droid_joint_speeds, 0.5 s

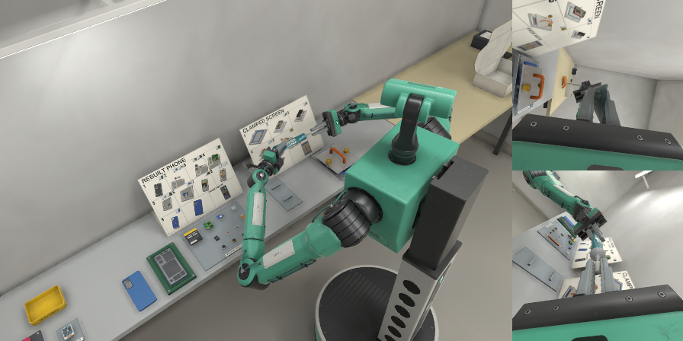R joints 35 66 -49 117 -22 32 -153, 522 -169 254, 26 97 -1, 45 -11 89, 10. L joints 36 33 -45 109 -67 30 -147, 565 -17 254, 21 -98 6, 1 6 100, 11. Torso joints 651. Base. Camera -288 865 1357, 54 -45 -71, -71 -70 -9

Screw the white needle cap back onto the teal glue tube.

[0.06, -0.04, -0.06, 0.00, -0.07, -0.04, 0.06, 0.93, 0.00, 0.00, 0.00, 0.00, 0.00, 0.00, 0.00, 0.91, 0.000, 0.000, 0.000, 0.000]
